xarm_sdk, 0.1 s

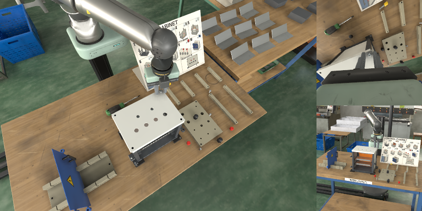R 649 114 235, 0 0 -100, 30 96 0, 22. Base. Camera 935 -81 750, -40 26 -88, 52 86 2
arm.set_servo_cartesian([648.9, 113.9, 235.2, 179.9, -0.2, 162.7])
arm.set_gripper_position(173)
base.move(0.0, 0.0, 0.0)

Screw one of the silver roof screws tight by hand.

arm.set_servo_cartesian([648.4, 114.5, 235.2, 179.8, -0.2, 163.6])
arm.set_gripper_position(3)
